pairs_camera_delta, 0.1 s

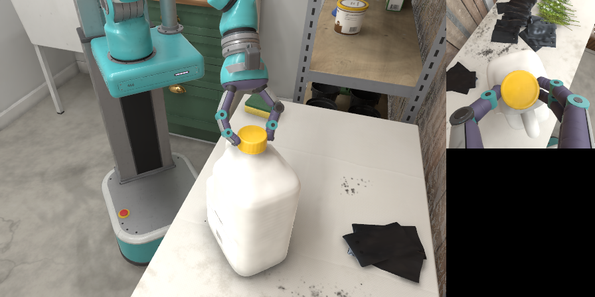R 44 -21 542, 12 99 2, -98 12 -13, 40, tips 0 -29 121, 10 26 123, -10 26 123. Camera 606, 0 -75 -66

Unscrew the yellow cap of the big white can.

position x=+0 y=+6 z=+4 rotation rx=+0.0 ry=-0.1 rz=+0.0 grip=-15 thumb thumb_x=+0 thumb_y=+31 thumb_z=-12 index index_x=+0 index_y=-24 index_z=-7 middle middle_x=+0 middle_y=-25 middle_z=-8
